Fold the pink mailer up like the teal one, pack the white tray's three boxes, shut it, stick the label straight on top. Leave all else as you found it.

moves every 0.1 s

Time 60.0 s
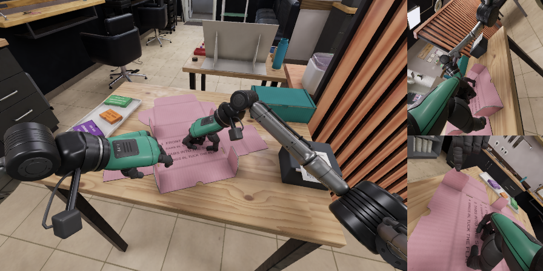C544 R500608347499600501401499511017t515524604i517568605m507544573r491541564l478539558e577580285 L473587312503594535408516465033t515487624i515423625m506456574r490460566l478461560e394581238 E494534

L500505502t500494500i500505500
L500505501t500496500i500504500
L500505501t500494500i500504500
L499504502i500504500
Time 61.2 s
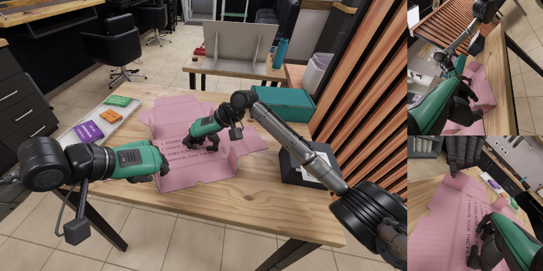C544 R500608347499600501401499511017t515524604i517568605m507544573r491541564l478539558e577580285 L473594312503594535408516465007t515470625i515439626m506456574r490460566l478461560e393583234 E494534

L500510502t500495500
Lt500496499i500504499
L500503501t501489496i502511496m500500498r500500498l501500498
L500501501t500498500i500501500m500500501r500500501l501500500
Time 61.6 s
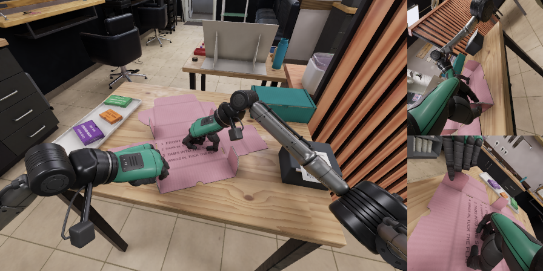C544 R500608347499600501401499511017t515524604i517568605m507544573r491541564l478539558e577580285 L473596312503594535408516465000t515463623i517446624m506456574r490460565l479461559e394583233 E494534

Li500499501m500500501r500500501
Lt501492497i501507497m500500499r500500499l500500499
Lt503477490i504523489m500500497r500500497l500500497
Lt504469484i506530483m500500497
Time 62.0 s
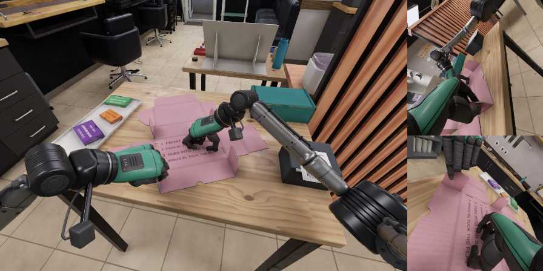C544 R500608347499600501401499511017t515524604i517568605m507544573r491541564l478539558e577580285 L473596312503594535408516465000t515460623i517447624m506456573r490460564l479461558e393583233 E494534

Lm500500497r500500497l501500497
Lm500500497r500500497
Lm500500497l501499498
Li506527484m500500497r500500497l500499498
Lm500500497l500500498
Lt505471485m500500497r500499497l500500498
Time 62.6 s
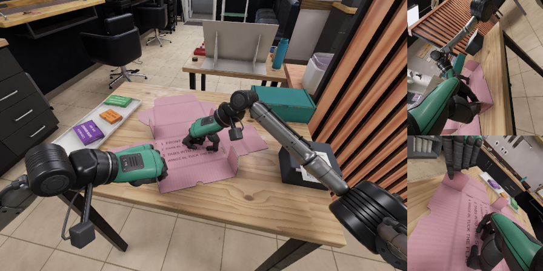C544 R500608347499600501401499511017t515524604i517568605m507544573r491541564l478539558e577580285 L473596312503594535408516465000t515460623i517448624m506456566r490460559l479460553e394583233 E494534

hold
Lm500500497l500499499
hold
Lm500499498r500499499l500499499
hold
hold
Lr499499499l500499499
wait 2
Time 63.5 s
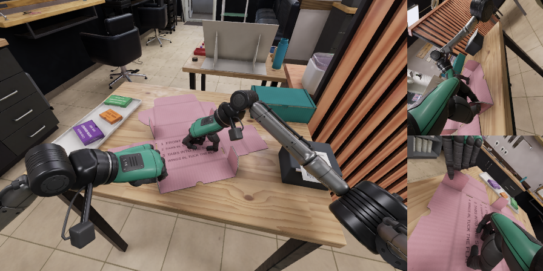C544 R500608347499600501401499511017t515524604i517568605m507544573r491541564l478539558e577580285 L473596312503594535408516465000t515460623i517448624m506455563r490458556l478458551e394583233 E494534

L498496505497500499500
L497492509494500497500e505502512
L496489514491500496500
L495489517490500495500
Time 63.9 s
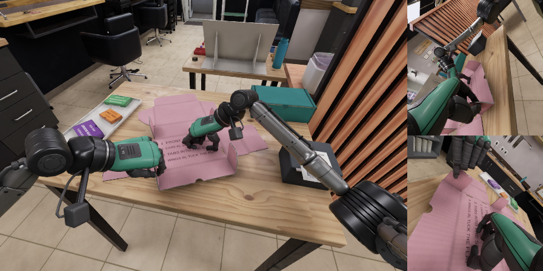C544 R500608347499600501401499511017t515524604i517568605m507544573r491541564l478539558e577580285 L472593315507596526408517463000t515460623i517449624m506455563r490458556l478458551e395583237 E494534

L494489521489500495500
L494491523487500494500
L494493525487500494500
L493495527487500494500
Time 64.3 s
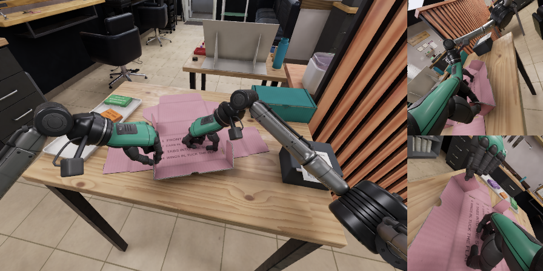C544 R500608347499600501401499511017t515524604i517569605m507544573r491541564l478539558e577580285 L470591323515599507410517460000t514460623i517449624m506455563r490458556l478458551e399582246 E494534

L493499527487500494500
L494502526487500494500
L495506523488500494500
L496509520490500495500
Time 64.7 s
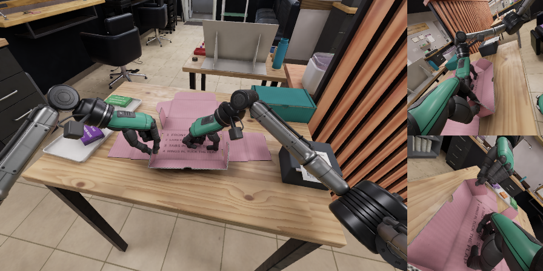C544 R500608347499600501401499511018t514524604i517569605m507544573r491541564l478539558e577580286 L467591331524597489411517458000t512459622i517449624m506455563r490458556l478458551e404581257 E494534

L497512516493499497500
L499513511t510471485r500499500
L502508502501499501500
L504504492504500502500t508472486
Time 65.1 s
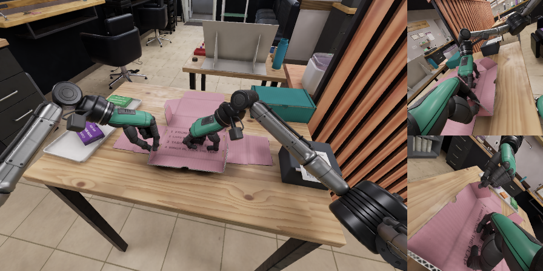C544 R500608347499600501401499511018t514524604i517569605m507544573r491541564l478539558e577580286 L466592333524596488411517457000t510459622i517449624m506455563r490457556l478458550e405580260 E494534

L507500485508500504500
L508495480512500505500t507479491i504521489
L509493480512500504500t503493498i501507497
L507494483510500503500t501500500i500499500
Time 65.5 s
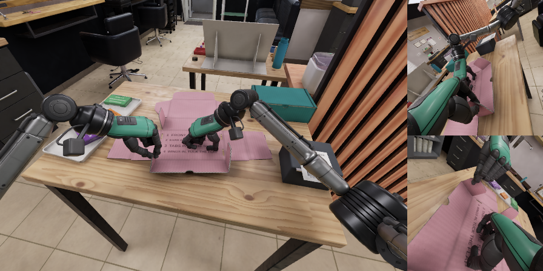C544 R500608346499600501401499510017t514524604i517568605m507544573r491541564l478539558e577580285 L469591326517598503410517460000t510461623i517448624m506455563r490457556l478458550e401581252 E494534

L505496489506500502500t500500499i500499500
L502497495503500501500t500498499i500501500
L500495500t501498499i500500499
L499490503t501501500i500497500
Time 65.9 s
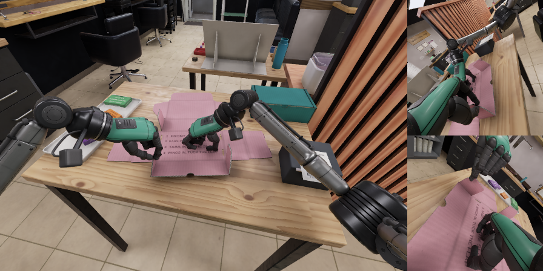C544 R500608346499600501401499510017t514524604i517568605m507544573r491541564l478539558e577580285 L470588324516598508410517460000t509462622i517448624m506455563r490457556l478458550e399582249 E494534

L498482508t503509500i499488500m500500502r500501502l500501501
L496480516499500500500t504515501i499484501m500501507r500500504l501502505
L492487531497500499500i499488501m500501505r500501504l500502504
L489496544496500498500t502507501i499494501m500502505r500503505l501502506
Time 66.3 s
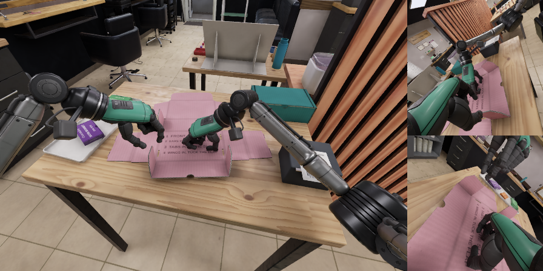C544 R500608346499600501401499510017t514524604i517568605m507544573r491541564l478539558e577580286 L467582332516598505410517460016t513475623i516432625m506456568r490458560l478460555e401578256 E494534

L486501550497500498500t501502501i499498501m500501504r500503504
L486501551497500499500t501501501r500502503l501500504
L486502552497500499500m500500502r500500502
L486502552497500499500m500500502r500500502l500500501
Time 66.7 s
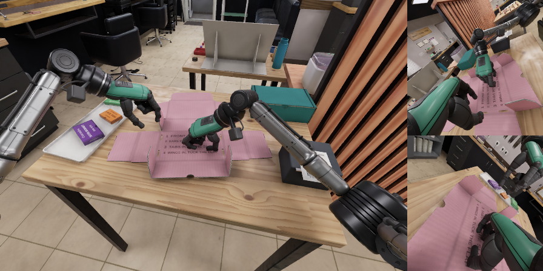C544 R500608346499600501401499510017t514524604i517568605m507544573r491541564l478539558e577580285 L461581353519598500410518460018t514477624i515430626m506457572r490460564l479461559e409572270 E494534

L487503550497500499500
L488504544m500499502r500499501
L492510530499499500500r500499501
L496516515
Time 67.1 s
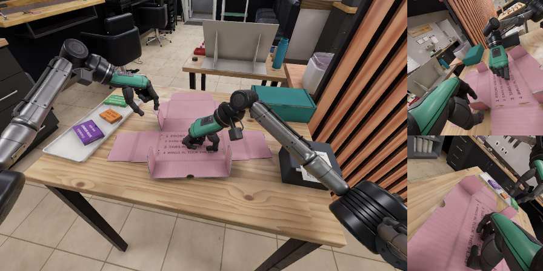C544 R500608346499600501401499510017t514524604i517569605m507544573r491541564l478539558e577580285 L457583367521598497411518459018t514477624i515430626m507457574r490460566l478461559e418561281 E494534

L498514506
hold
hold
hold
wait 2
